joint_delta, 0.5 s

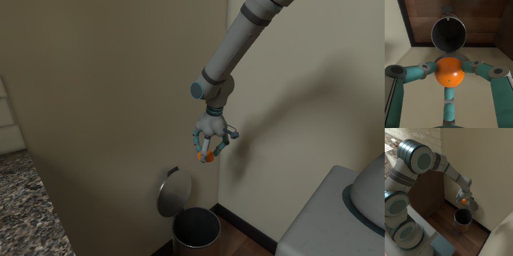R joints 0 12 31 99 0 28 -60, 555 -68 784, 18 0 -98, 49 87 9, 55, tips 0 -38 178, 33 19 178, -31 19 178. Camera 75 467 1197, 67 -64 -39, -69 -72 -1

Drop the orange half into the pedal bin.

R497601595530517093486485t500513495i481490492m517492493
